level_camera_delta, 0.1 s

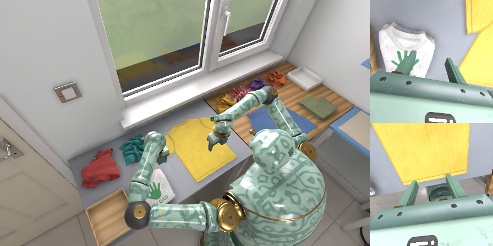R 205 890 545, 1 100 1, 83 -1 56, 64. L -90 930 452, 0 100 -1, 83 0 56, 67. Base. Camera 1049, 4 79 61, 100 -5 0

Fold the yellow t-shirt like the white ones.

R473528465499501500488 L502517547501501500489 B500500500
